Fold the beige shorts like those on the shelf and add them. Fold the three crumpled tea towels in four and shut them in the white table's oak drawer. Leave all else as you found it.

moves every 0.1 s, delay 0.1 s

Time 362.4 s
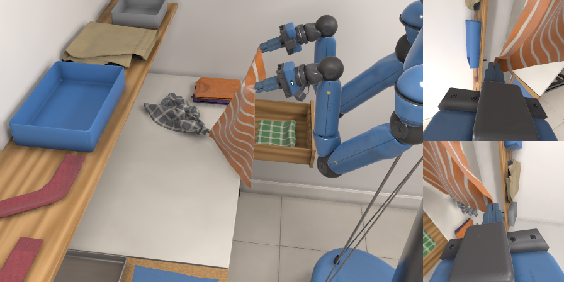C538 R546714654409541506459409503002e616768643 L537714589410541518540591492002e601768564

hold
hold
hold
hold
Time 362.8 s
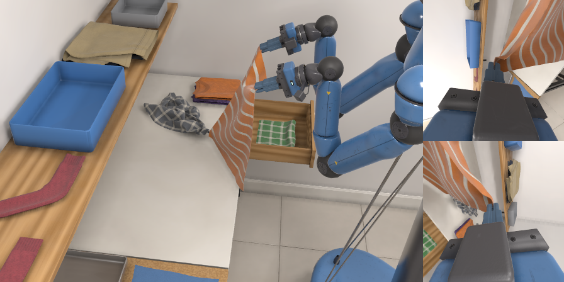C538 R546714654409541506459409503002e616768643 L537714589410541518540591492002e601768564

hold
hold
hold
hold
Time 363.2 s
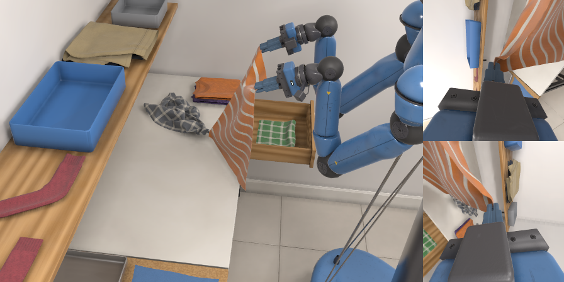C538 R546714654409541506459409503002e616768643 L537714589410541518540591492002e601768564

hold
hold
hold
hold
hold
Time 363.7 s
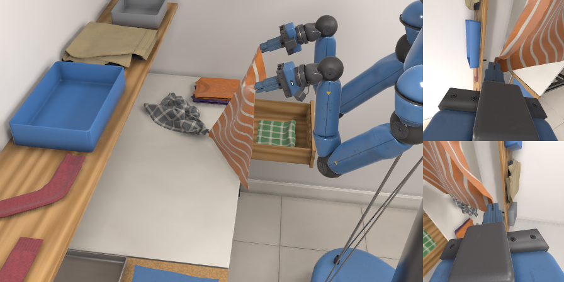C538 R546714654409541506459409503002e616768643 L537714589410541518540591492002e601768564

hold
hold
hold
hold
R500499502 L500499501 B500501500
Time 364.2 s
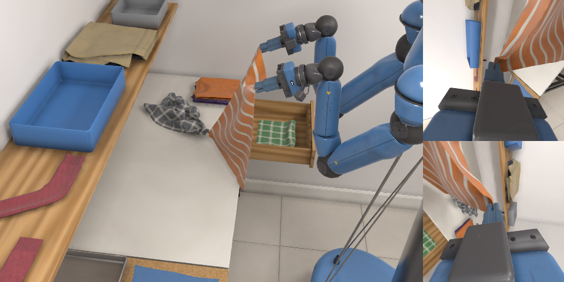C538 R546714654409541506459409503002e616768643 L537714589410541518540591492002e601768564

R500499504 L500499503 B499503500
R500500505 L500500505 B498504501
R500500506 L500500506 B497506502
R501499508 L500499508 B496507502
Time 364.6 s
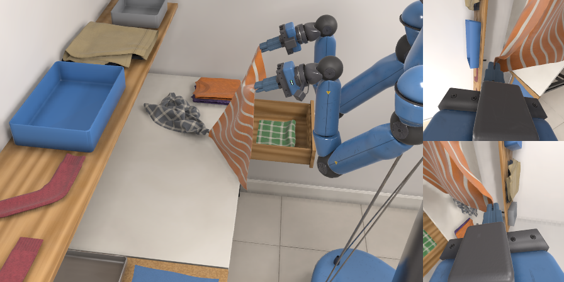C538 R546714655409541506459409503002e617768643 L537714590410541518540591492002e602768563

R500499510 L499499511500501500500 B495509501
R500499512 L499499512 B495510502
R500499514 L499499514 B494511502
R499499514500501500500 L498500515 B494512502
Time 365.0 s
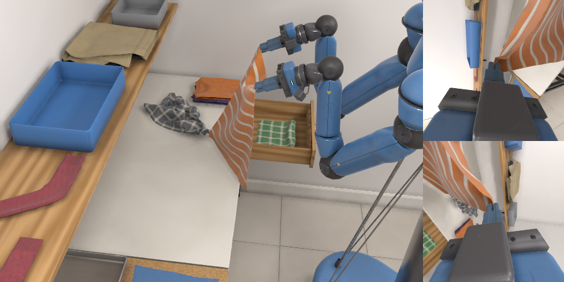C538 R546714654409541505459409502002e618767642 L537714589410541518540591492002e603767560

R499500516 L498500516500501500500 B493513502
R500500516500501501500 L499499516 B493513503
R500499517 L499499516 B493514503
R500499518500501500500 L499499517 B493514503
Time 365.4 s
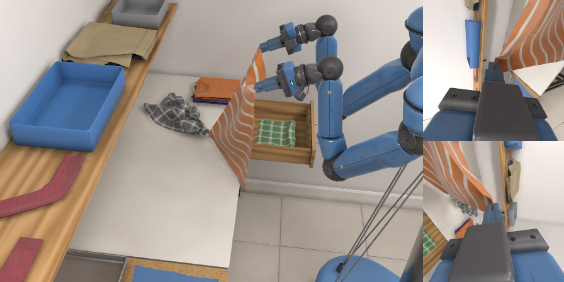C538 R546714654409541505460409503002e620767638 L538714589411541518540591492002e605765555

R499500518 L498500518501501500500 B493514503
R499500517 L498500518 B493514503
R500499517 L498500518500501501500 B493514503
R500499516501501500500 L498499516 B493513503
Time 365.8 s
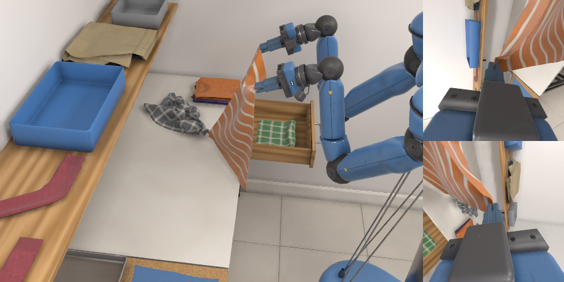C538 R546714654409541505459409503002e621766636 L537714589411541518540591492002e606763552

R500499515 L499499515500501500500 B493512502
R500500514500501501500 L499500515 B494512502
R500500514 L499500514 B495511502
R499500512 L499499511 B495509502
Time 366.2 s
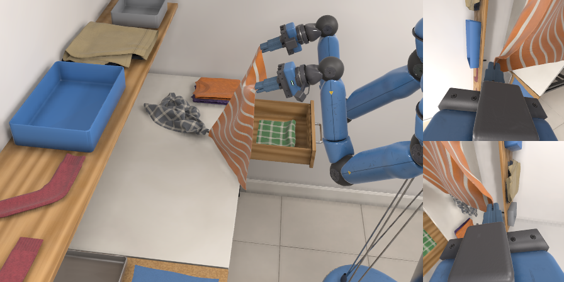C538 R546714654409541506459409502002e623765633 L538714589410541518540591492002e608762548

R499500510 L499500510 B496508502
R500500509 L500500509500501500500 B497507502
R500499507500501500500 L500499507 B497505501
R500499504 L499499504 B498503500
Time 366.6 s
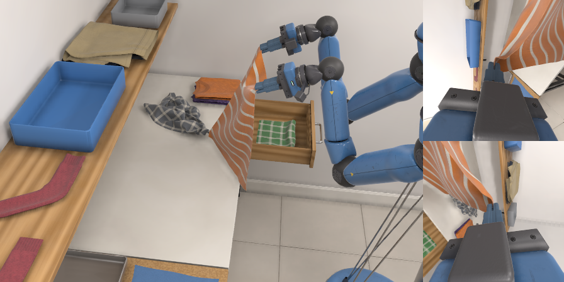C538 R546714654409540505460409502002e624764630 L538714589411541518540591492002e609760544

L500500502 B499502500
R500500501
L500500501
hold
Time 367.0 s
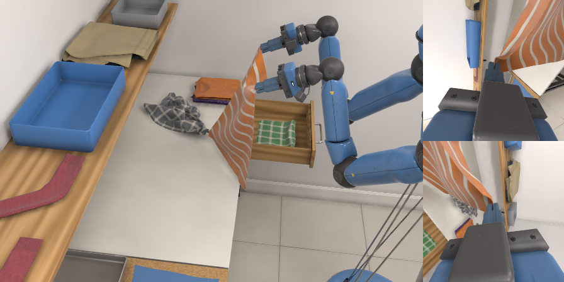C538 R546714654409541506459409502002e624764630 L538714589411541518540591492002e609760544

hold
hold
hold
hold
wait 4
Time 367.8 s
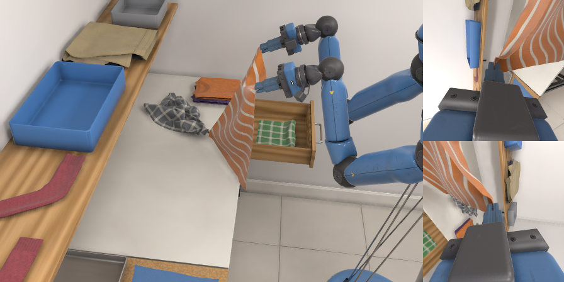C538 R546714654409541506459409502002e624764630 L538714589411541518540591492002e609760544

R499504502 L499504502
R498510504500500499500 L498510504500500499500
R496516507 L496517506500500498500
R495521509500500498500 L495521508500500498500
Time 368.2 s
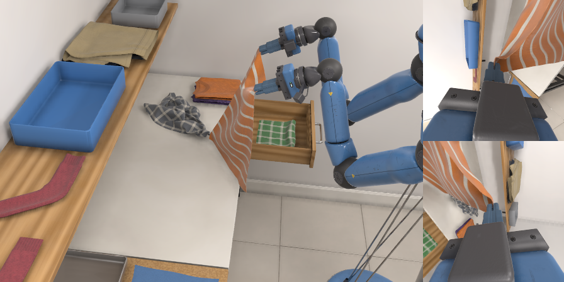C538 R545718655409542506458409502002e626766629 L537718590411542518541591492002e610761543

R494525510 L494524510499500498500
R494526511500500498500 L494526511499500498500
R495525511500500497500 L494525511500500498500
R495522510 L495523509500500498500
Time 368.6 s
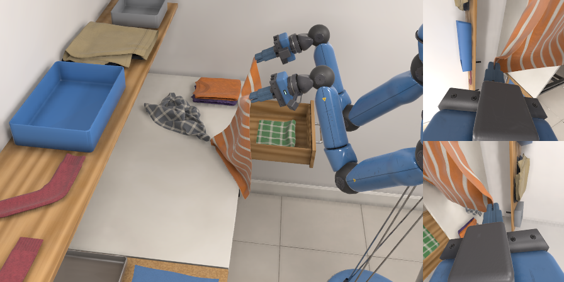C538 R543728659411545505455411503002e629768627 L534728595412545518544590491002e611763541

R496518507500500499500 L496518507500500498500
R498512505500500499500 L497512505
R499506502 L499506502500500499500
R501498494 L501497494
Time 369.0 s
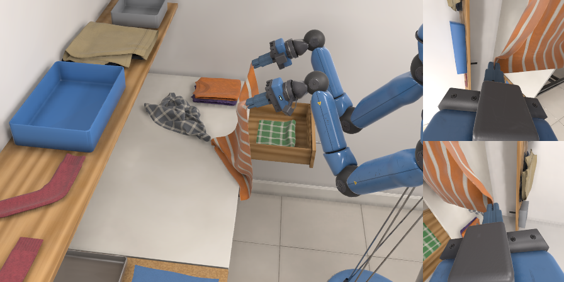C538 R541735663412547505453412503002e631770626 L532735598413546518546589491002e611765539

R505476460500500502500 L505476461500500502500
R509454424500500505500 L509455425501500505500
R511445408500500506500 L511446407502500506500
R511448412500500505500 L511449411501499505500
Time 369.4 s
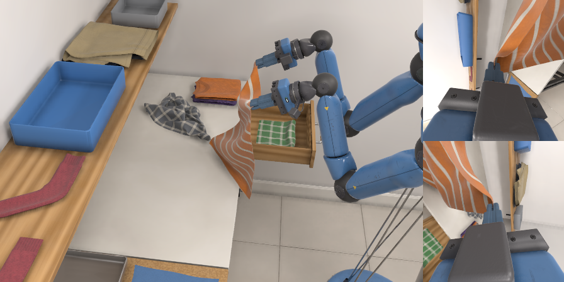C538 R544720636409541506459409503002e624769618 L535720572411541519540591492002e608768533

R509456427500499505500 L509457427500499504500
R506475460 L505475459500499503500
R502492490 L502491489
L501498502
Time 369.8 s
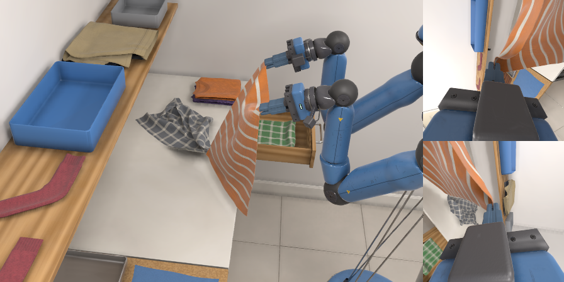C538 R546708616407538506463407502002e614765609 L538708551409537519537593493002e601765531

R501500502
L500499499
hold
L499499497
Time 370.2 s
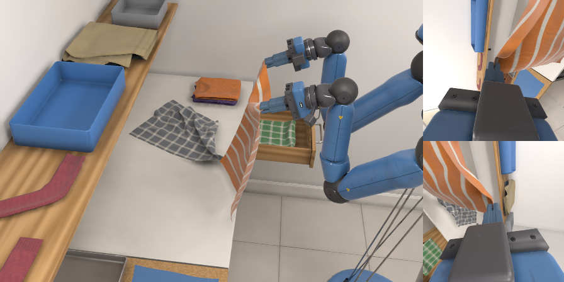C538 R547708617407537505463407502002e614765609 L538708552409537518537593493002e600765531

R500499498 L499499497
R500499498 L500499498
hold
hold
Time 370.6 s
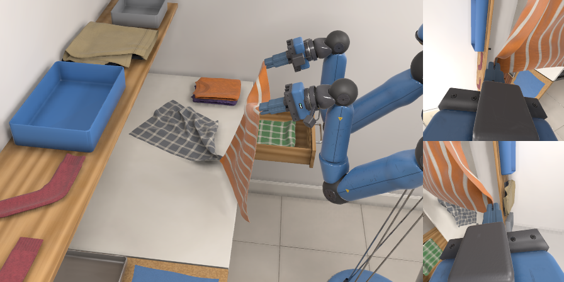C538 R546708616407538505463407502002e613765609 L537708551409537518537593493002e600765531

hold
hold
hold
hold
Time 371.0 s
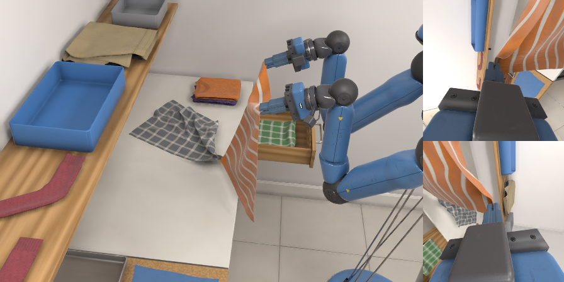C538 R546708616407538505463407502002e613765609 L538708551409537518537593493002e600765531

hold
hold
hold
hold
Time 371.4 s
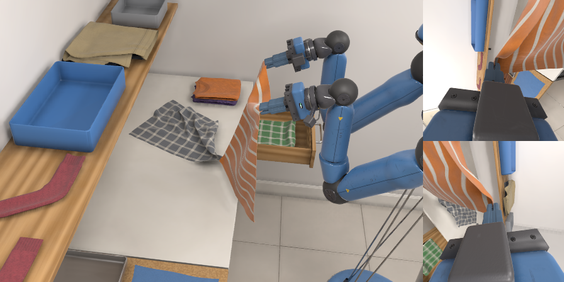C538 R546708616407538505463407502002e613765609 L538708551409537518537593493002e600765531

hold
hold
hold
hold
